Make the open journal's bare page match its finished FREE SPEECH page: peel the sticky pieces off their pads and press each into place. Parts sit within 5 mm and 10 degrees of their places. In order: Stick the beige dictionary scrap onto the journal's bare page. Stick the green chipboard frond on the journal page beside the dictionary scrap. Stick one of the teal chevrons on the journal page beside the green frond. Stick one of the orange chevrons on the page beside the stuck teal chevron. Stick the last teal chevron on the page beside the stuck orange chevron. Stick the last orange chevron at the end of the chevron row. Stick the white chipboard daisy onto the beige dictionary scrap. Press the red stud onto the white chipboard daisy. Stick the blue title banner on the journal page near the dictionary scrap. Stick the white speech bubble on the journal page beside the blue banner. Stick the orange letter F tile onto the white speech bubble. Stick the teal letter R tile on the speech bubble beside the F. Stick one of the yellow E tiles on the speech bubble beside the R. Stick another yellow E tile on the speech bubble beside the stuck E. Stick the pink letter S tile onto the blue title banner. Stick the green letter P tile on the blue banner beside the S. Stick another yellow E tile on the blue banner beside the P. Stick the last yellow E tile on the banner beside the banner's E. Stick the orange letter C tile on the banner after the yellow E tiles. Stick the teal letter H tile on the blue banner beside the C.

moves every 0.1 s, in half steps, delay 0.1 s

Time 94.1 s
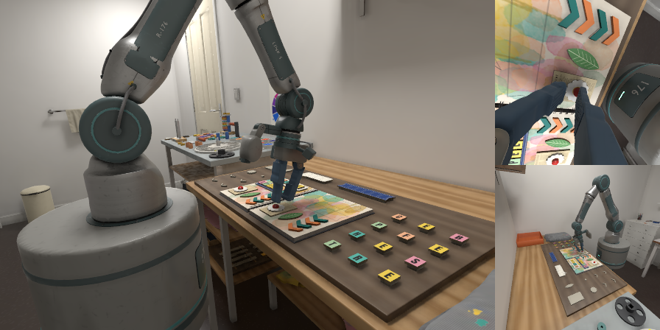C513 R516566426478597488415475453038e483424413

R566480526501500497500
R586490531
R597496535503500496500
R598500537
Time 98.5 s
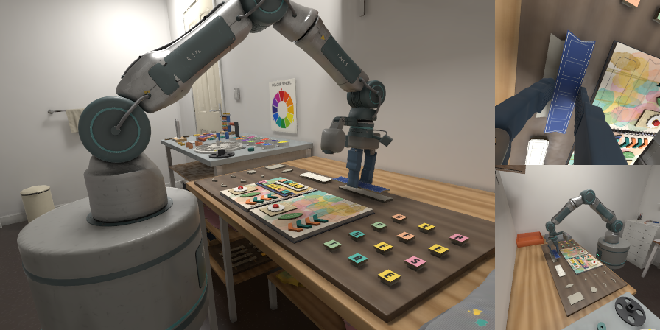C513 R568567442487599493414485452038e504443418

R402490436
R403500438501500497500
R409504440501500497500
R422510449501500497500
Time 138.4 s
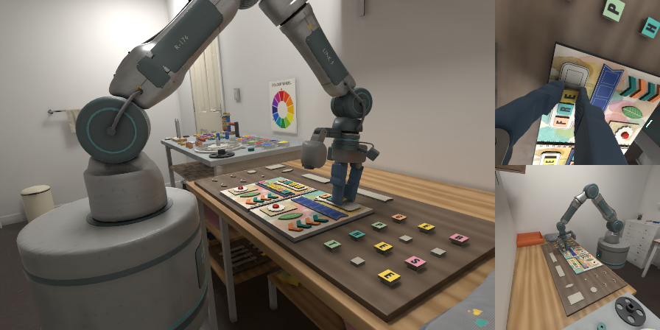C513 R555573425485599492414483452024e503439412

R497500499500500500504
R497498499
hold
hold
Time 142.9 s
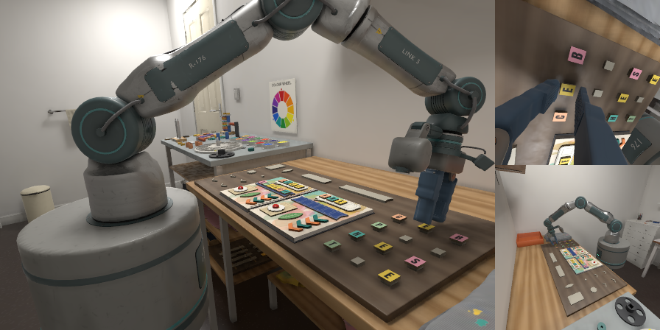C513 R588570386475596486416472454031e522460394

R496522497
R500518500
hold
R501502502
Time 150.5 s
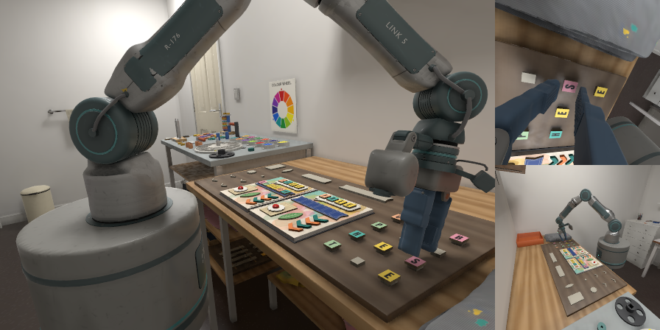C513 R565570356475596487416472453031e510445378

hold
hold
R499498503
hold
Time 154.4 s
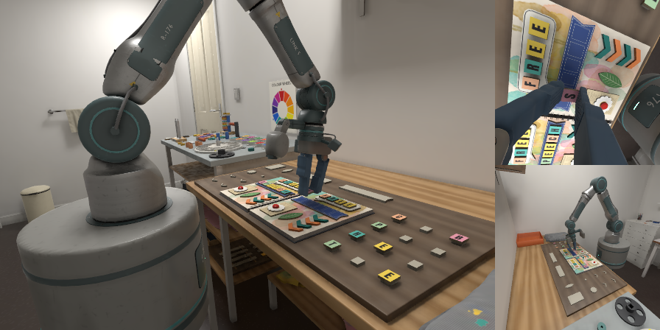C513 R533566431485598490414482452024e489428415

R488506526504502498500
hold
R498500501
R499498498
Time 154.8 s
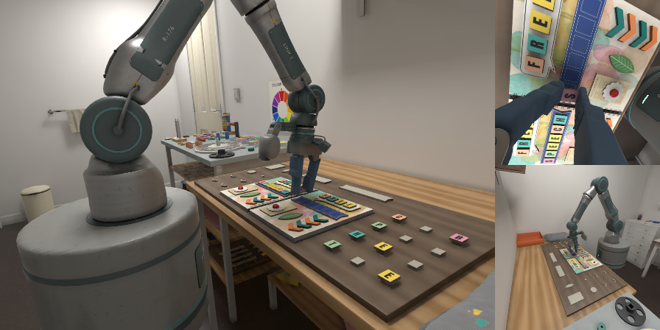C513 R530568437486599492414483453024e488429418

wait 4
R500498496
hold
hold
hold
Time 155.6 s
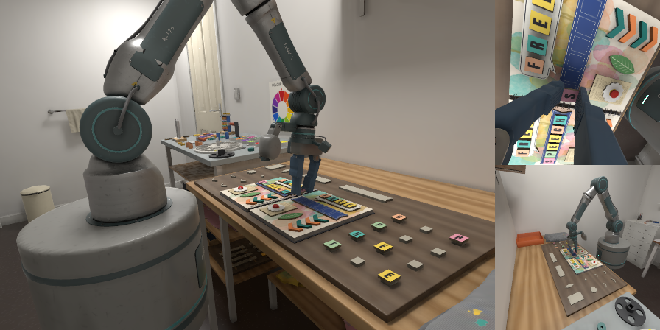C513 R530568437486599492414483452024e488429418

R497508499500498500500
R497518499
R497522499
R497518499
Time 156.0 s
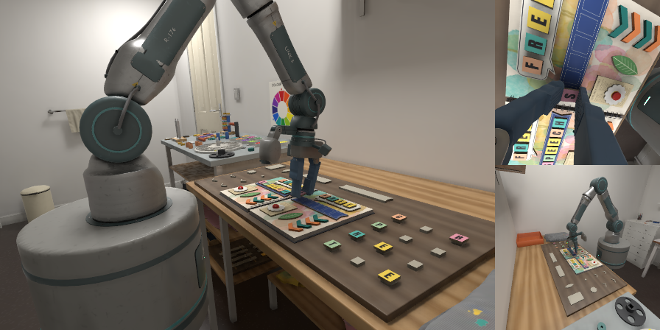C513 R530571437485599492414483452024e489430418

R499510498
R499504498502500499510
R499498498502500499504
hold
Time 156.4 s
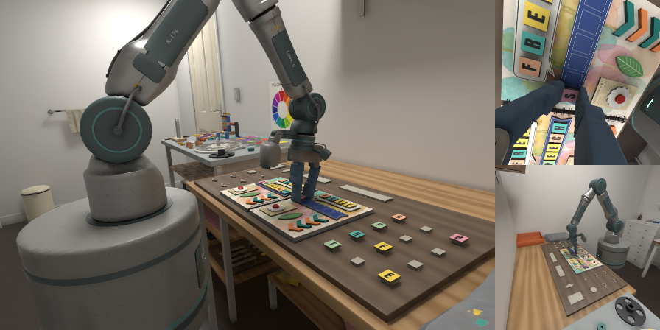C513 R530573437486599492414484452025e491431419

hold
hold
hold
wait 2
R497490499
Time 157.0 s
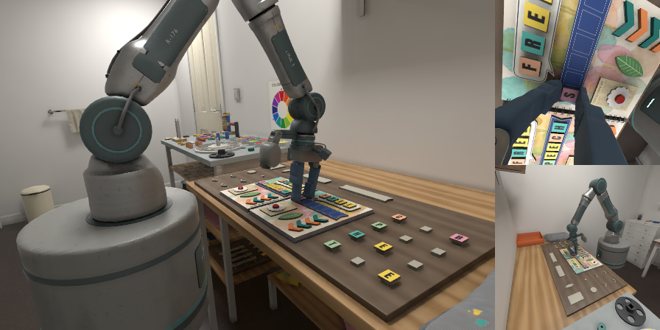C513 R530573437486599492414484452028e491431419

R500482500
R511482508
R522490514
R519504511
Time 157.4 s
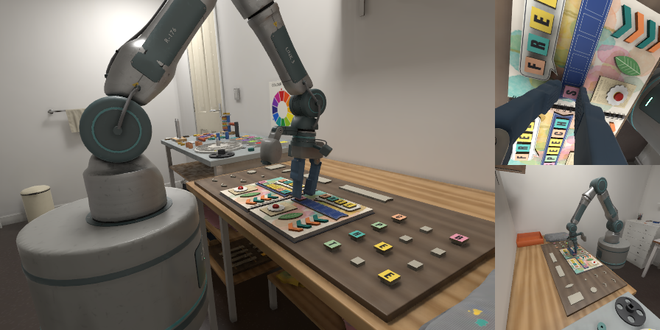C513 R532570439486599492414484452028e490431419

R506514504
R499520498
R497520499
R497522499
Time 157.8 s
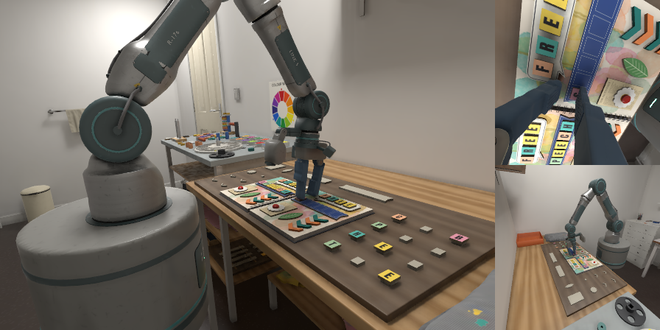C513 R533572439486599492414484452028e492432420

hold
hold
R497494499
R500468496500500500503
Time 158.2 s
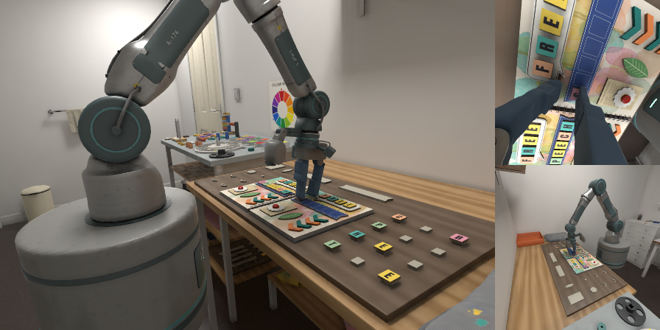C513 R534572439486599492414483452028e492432420

R508454480
R521458461498500501500
R538476437499500503500
R553488421498500505500
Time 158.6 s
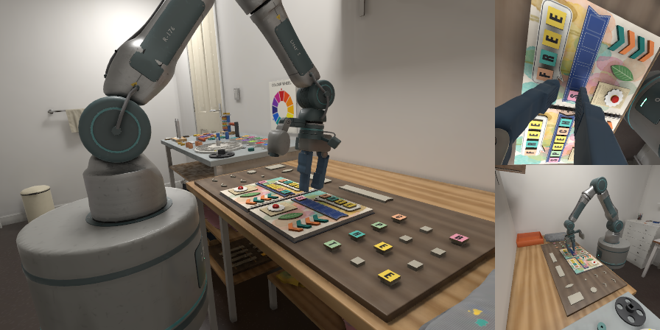C513 R537565434485598491414483452031e489429417

R558496409498500505500
R560500409495500504500
R557504408495500504500
R558506409495500504500
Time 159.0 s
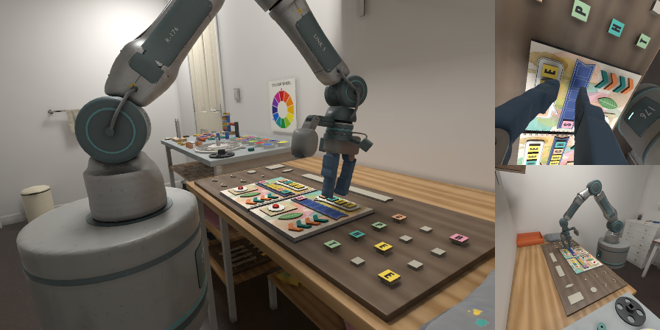C513 R549565416481598490415478452031e496432408

R558510409495500504500
R556514415
R547516428496500502500
R535514443495500503500
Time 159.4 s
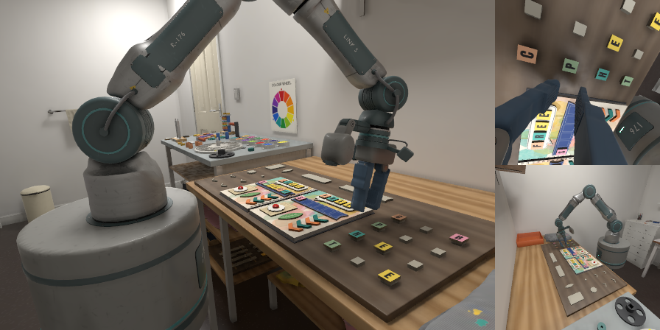C513 R560568398478597489416475453031e505439400

R523512464
R513508480498500501500
R503504492
hold
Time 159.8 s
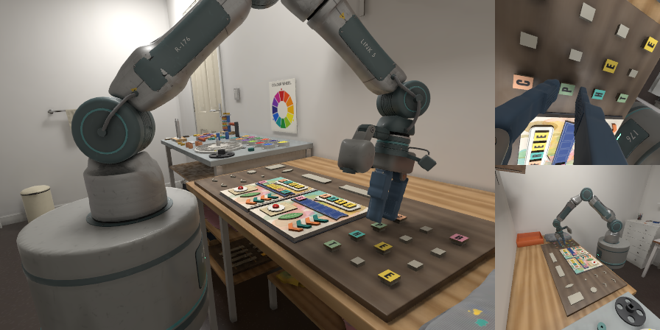C513 R565570391476596487416472453031e510444396

R498498501
hold
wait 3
R496498502
hold
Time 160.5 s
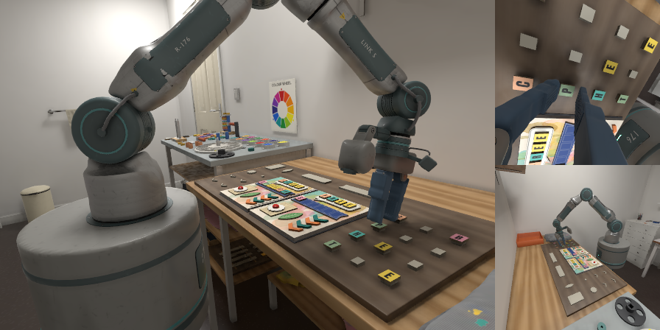C513 R565570391476596487416472453031e510444396

hold
hold
R500508500498500501500
R500518500497500504500
R498522501
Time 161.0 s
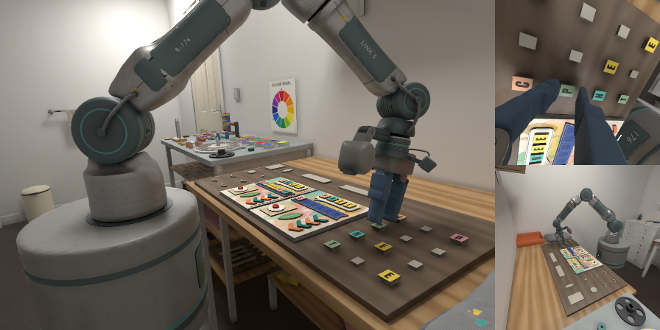C513 R565572391475596486416472453031e511444396

R498516501
R498508501
R499502503
hold
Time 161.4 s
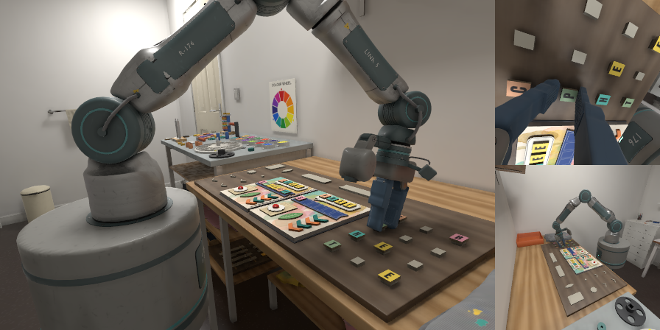C513 R565575391474596486417471454031e513447397

hold
R500498500500500500489
hold
hold
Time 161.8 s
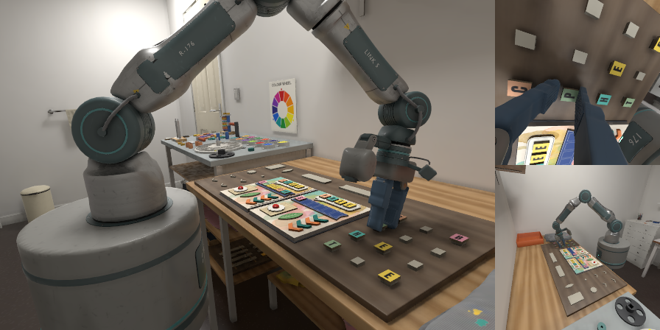C513 R565575391474595486417470454024e513448397

hold
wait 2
R501496502
R502492504
R498484505501500497500
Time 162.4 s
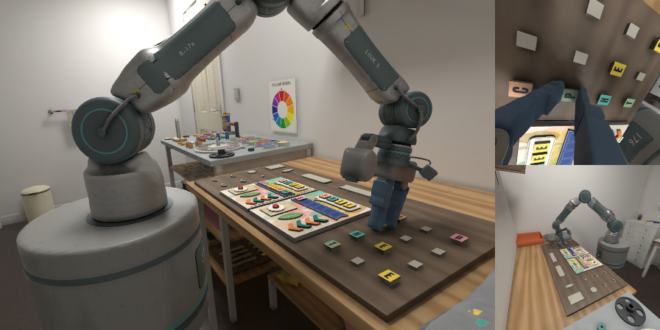C513 R566575392474596486417470454024e513448397

R494474510
R480466523502500495500
R464462540503500496500
R446464562504500494500
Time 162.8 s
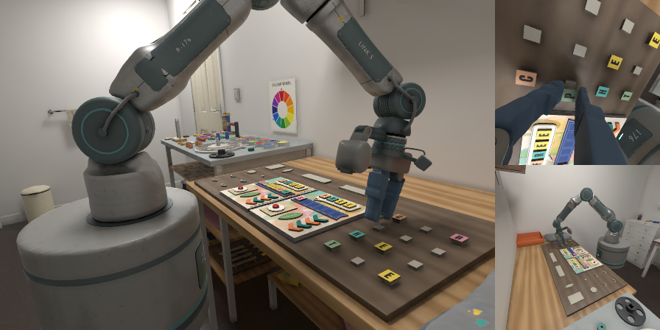C513 R564570395477596487416473453024e510444398

R432470580
R423480589503500496500
R423488589505500496500
R423498589505500496500
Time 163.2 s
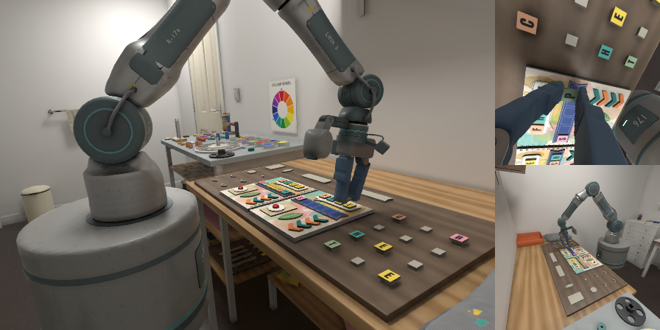C513 R550565411481597488415477453024e500434404

R426504585505500496500
R437510573505500496500
R451512555
R468512535504500498500
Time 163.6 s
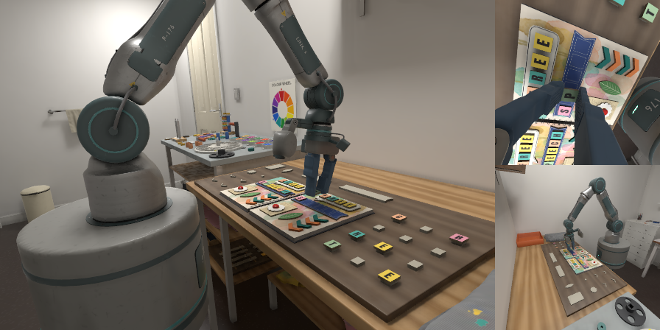C513 R537566427485598490414482452024e491429412

R483510519
R493504508
hold
hold
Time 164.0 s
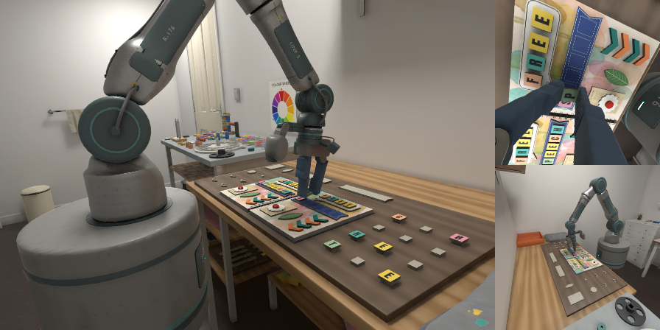C513 R533568431485598491414483452024e490429415

hold
hold
hold
R498498496
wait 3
R497508499501500497500
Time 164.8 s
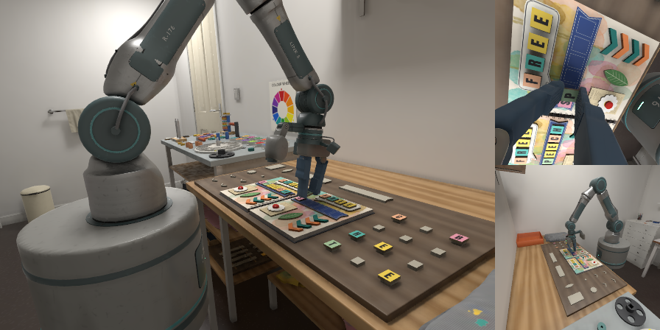C513 R533568431485598491414483452024e490429415

R497520499
R497522499502502499500
R499516498
R499508498502500499500
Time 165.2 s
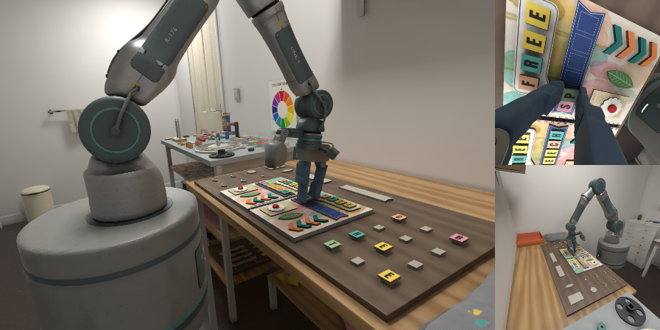C513 R533572431486599492414484452024e491430416

R499504498500498500510
R497500499500500500504
hold
hold
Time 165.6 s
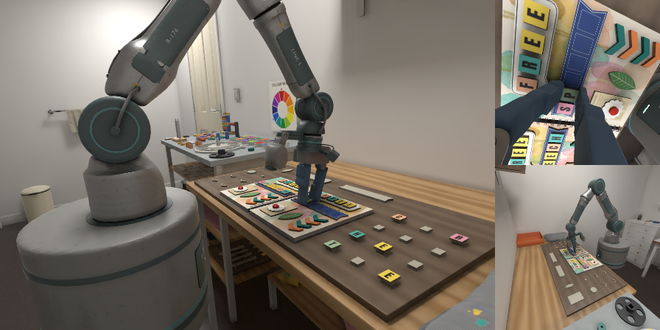C513 R533573431486599492414484452028e492431416

hold
hold
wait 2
R499490498
R500482500
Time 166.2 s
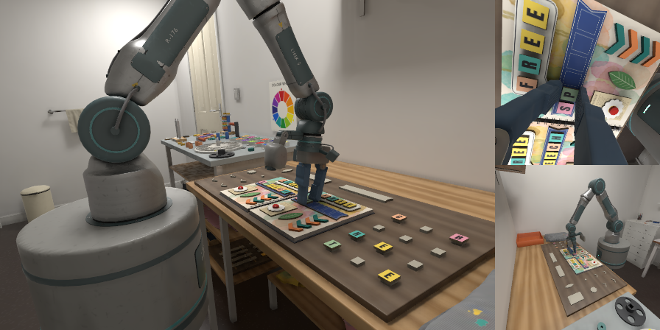C513 R533573431486599492414484452027e492431416

R512482507
R523490515
R520504513
R506514504
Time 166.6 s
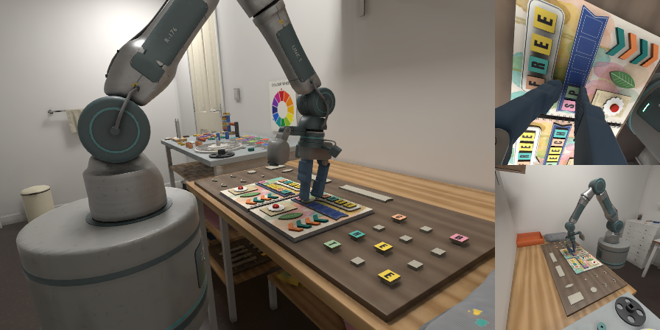C513 R536570433486599492414484452028e492431416

R497518499
R496520497
R496522497
hold
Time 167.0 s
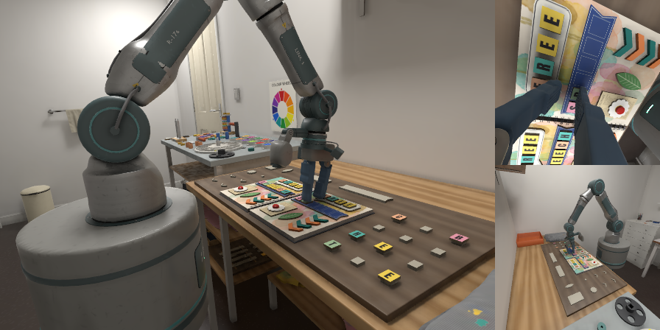C513 R537572433486599492414484452028e494432417

hold
R496494497
R497468495500500500503
R503456479
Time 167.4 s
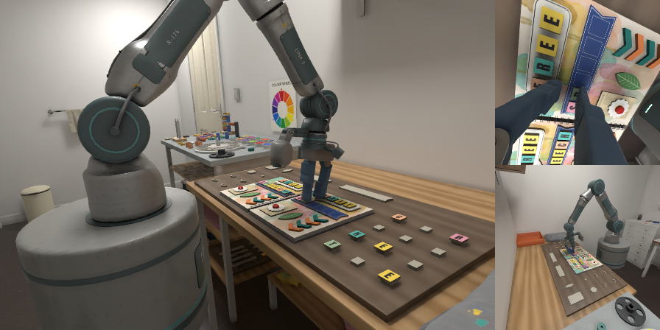C513 R537571433485599492414483452028e494432417

R510460457500500500500
R521476430499500503500
R528486411497500504500
R532494400497500504500
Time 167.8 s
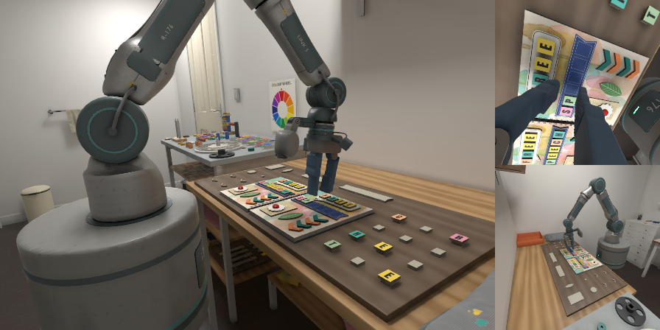C513 R540565423484598492414482452031e491429411

R531498398497500504500
R530500397495500504500
R532502397495500504500
R532504397
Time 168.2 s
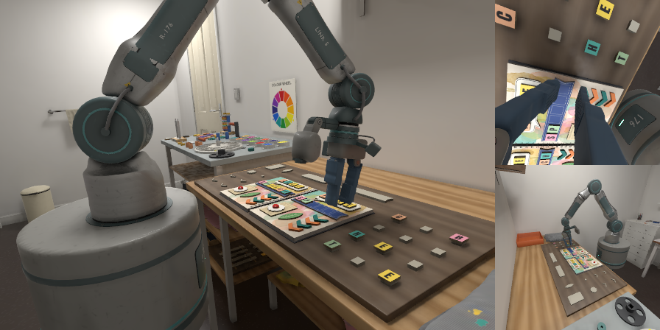C513 R547565400481598490415478453031e497431399

R532508397497500504500
R529510399495500504500
R530514406
R526514421495500503500
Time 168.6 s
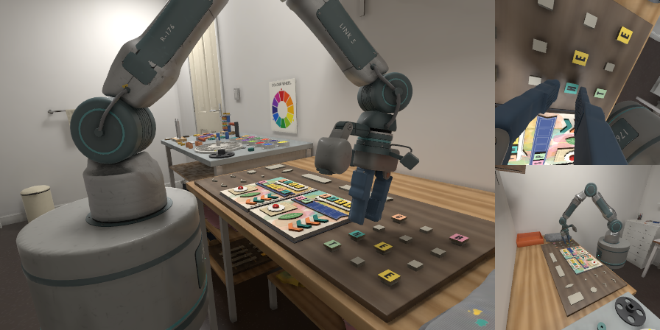C513 R553567381478597489415475453031e501435391

R519512438495500503500
R512510461
R507508477498500501500
R502504490498500501500
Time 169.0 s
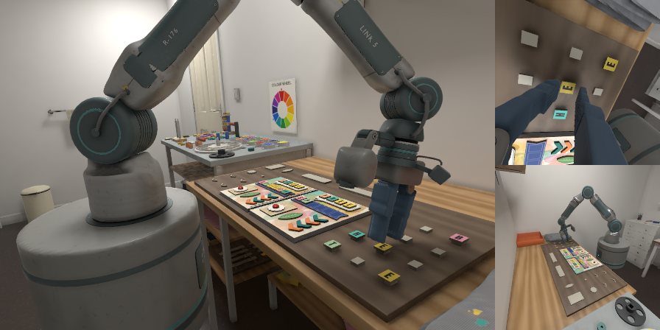C513 R557570370476596487416473454031e506439385

hold
hold
R497496504
hold
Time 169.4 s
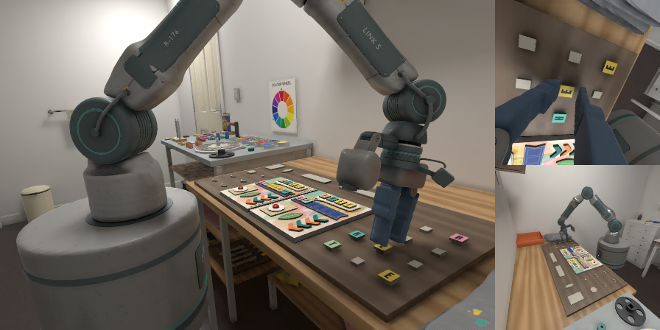C513 R557570369476596487416472454031e507440384

hold
R497496504
hold
hold
hold
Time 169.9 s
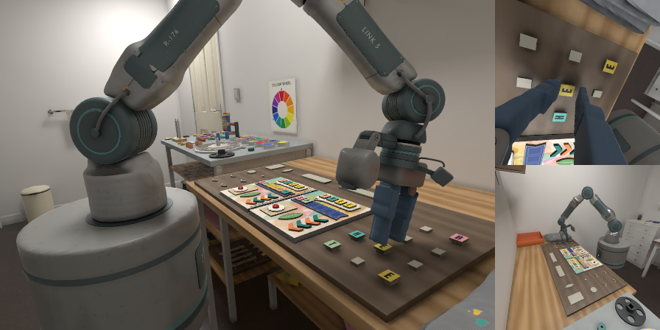C513 R557570369476596487416472454031e507440384

R496510502
R496520502498498501500
R498524501
R501516502
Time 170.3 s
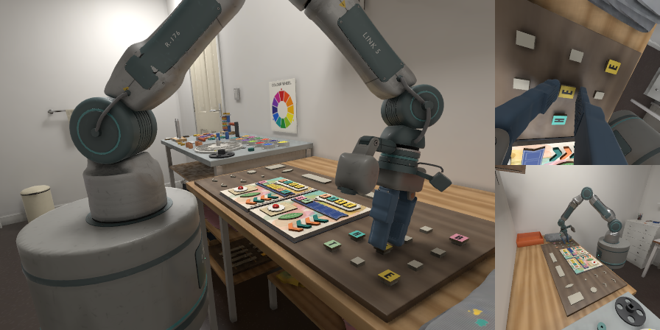C513 R557573369475596486416471453031e508441384

R499508503
R499502503
hold
R498498501500500500489
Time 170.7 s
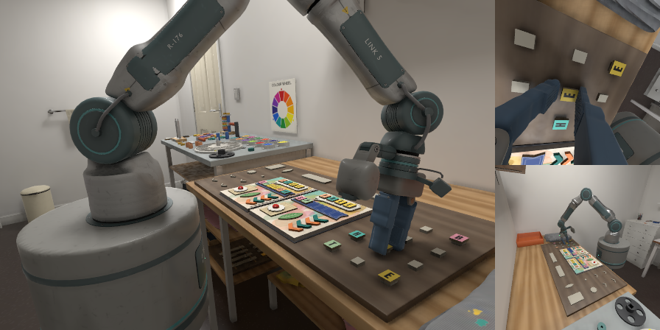C513 R557575370475596486416472453031e509443385

hold
hold
hold
hold
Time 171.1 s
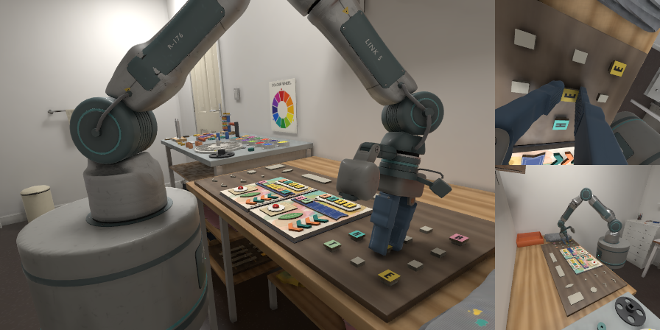C513 R557575369475596486416471453024e509443385

hold
R502496504
R504492505
R501484506
R496476511501500497500
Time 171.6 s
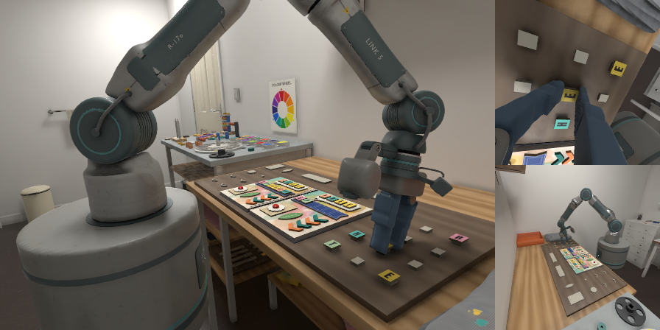C513 R558574370475596486416471453024e509443385

R489468528503500496500
R481464547503500496500
R469466573503500496500
R462472592502500495500
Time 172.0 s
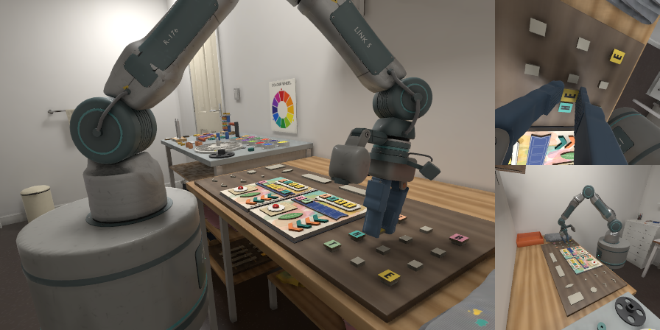C513 R555568377477597487416474453024e505438387

R458478601503500496500
R457484603505500496500
R457492603505500496500
R459496602505500496500
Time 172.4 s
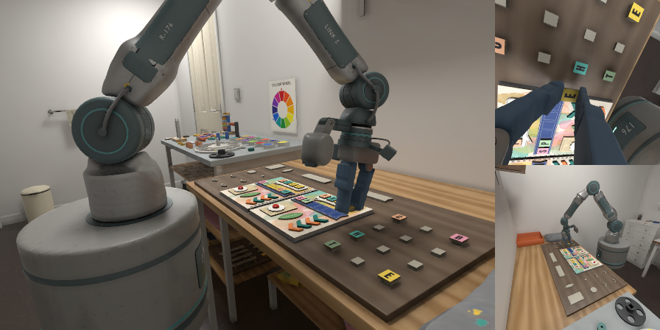C513 R547565397481598488415478452024e497432397

R459502602
R460506597505500496500
R464510582
R473512564505500496500
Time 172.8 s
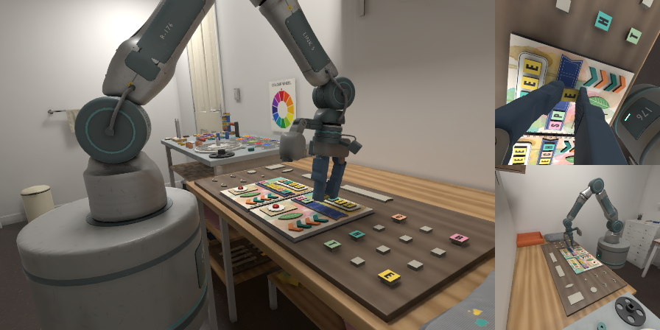C513 R540566417484598490414481452024e492429407

R483512542
R489508523504500498500
R495504509
R498500501
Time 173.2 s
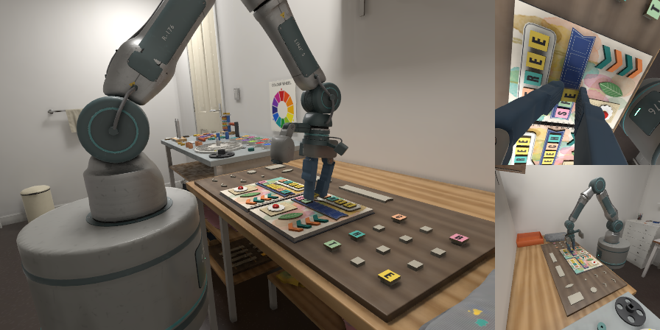C513 R537568426486599492414484451024e491429412

hold
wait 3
R498498496
hold
hold
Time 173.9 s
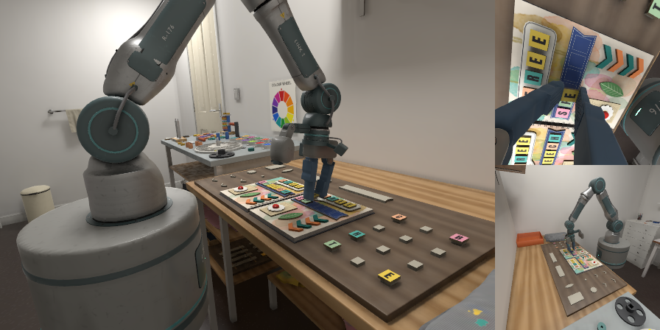C513 R537568425486599492414484451024e491429412

R499498498
hold
R499500498
R499508498
R497518499500502500500
R497520499
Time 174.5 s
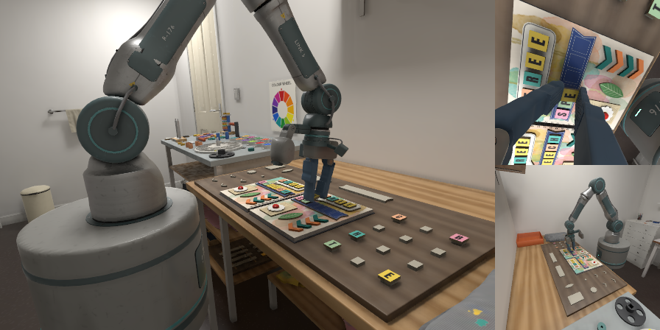C513 R537570425486599492414484451024e493430412

R497516499
R499508498
R499504498500500500510
R499500498500500500504
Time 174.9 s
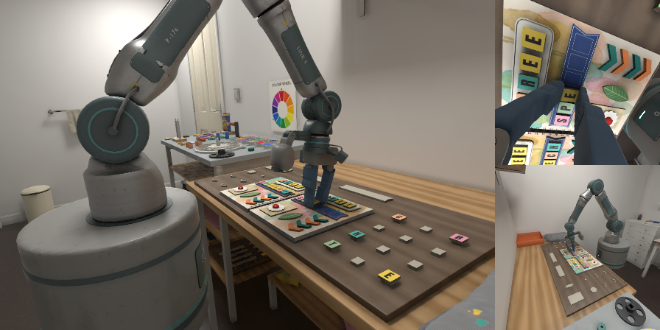C513 R537573425486599492414484452024e494432413

hold
hold
hold
hold
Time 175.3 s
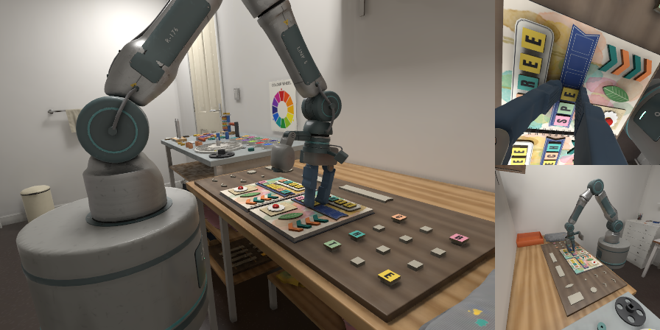C513 R537573425486599492414484452028e494432413

R497490499
R500484500
R511482508
R520490515
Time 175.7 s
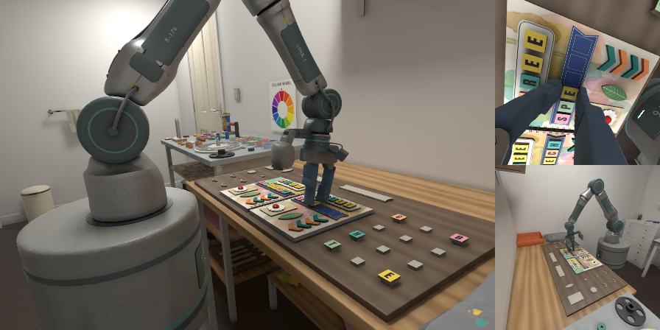C513 R537571425486599492414484452028e493431412

R518502514
R507514505
R500520500
R499522498
